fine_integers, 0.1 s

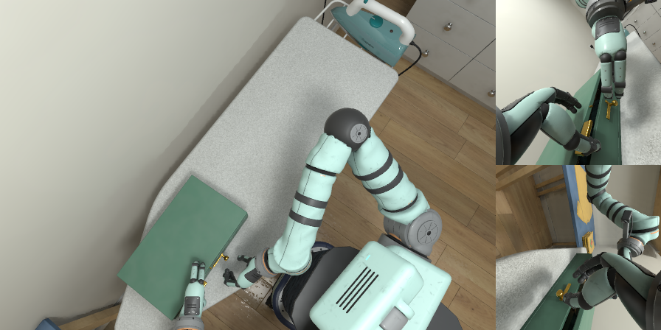R 413 89 965, 57 -1 -82, 1 100 -1, 30, tips 13 18 105, 18 61 106, 3 61 105. L 466 162 979, 23 -34 -91, -52 75 -41, 59, tips 14 -1 104, 18 -73 105, 4 -73 105. Base. Camera 391 49 1921, 15 -20 -97, -83 -56 -1
41273,8944,96486,115,25313,-109,2994,1260,1833,10464,1768,6102,10582,323,6072,10535,46592,16162,97915,-8894,28179,-6039,5942,1363,-77,10398,1768,-7290,10526,356,-7269,10507,0,0,0

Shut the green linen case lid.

41326,9013,96441,59,25319,-69,3019,1271,1805,10469,1764,6099,10584,348,6033,10584,46169,16181,96444,-8820,28227,-6031,5602,1107,-476,10398,1764,-7293,10526,360,-7291,10510,4,8,0
